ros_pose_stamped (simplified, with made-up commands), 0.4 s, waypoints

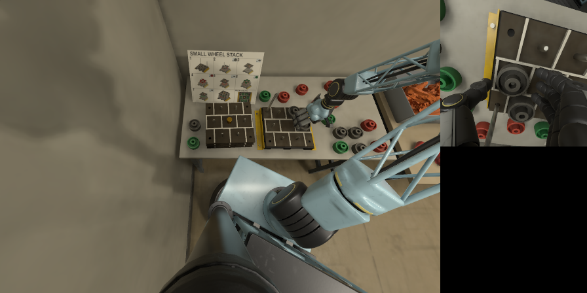R 578 -24 100, 0 1 -100, -59 81 0, 91, tips 0 -57 176, 30 52 178, 0 58 179, -30 52 178. Base. Camera -13 228 868, 29 15 -94, 45 -89 0
pose: {position: {x: 0.5784, y: -0.0236, z: 0.1003}, orientation: {x: -0.311, y: 0.950, z: 0.003, w: 0.002}}
gripper: {position: 0.0914}
thumb: {thumb_x: 0.0000, thumb_y: -0.0570, thumb_z: 0.1759}
index: {index_x: 0.0303, index_y: 0.0522, index_z: 0.1780}
middle: {middle_x: 0.0000, middle_y: 0.0577, middle_z: 0.1786}
ring: {ring_x: -0.0303, ring_y: 0.0520, ring_z: 0.1783}
base: {forward: 0.0000, left: 0.0000, turn_left: 0.000}

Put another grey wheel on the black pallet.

pose: {position: {x: 0.5485, y: 0.0417, z: 0.1397}, orientation: {x: -0.251, y: 0.968, z: 0.003, w: 0.004}}
gripper: {position: 0.1020}
thumb: {thumb_x: 0.0000, thumb_y: -0.0628, thumb_z: 0.1759}
index: {index_x: 0.0303, index_y: 0.0610, index_z: 0.1777}
middle: {middle_x: 0.0000, middle_y: 0.0622, middle_z: 0.1781}
ring: {ring_x: -0.0303, ring_y: 0.0606, ring_z: 0.1777}
base: {forward: -0.0001, left: 0.0000, turn_left: 0.000}
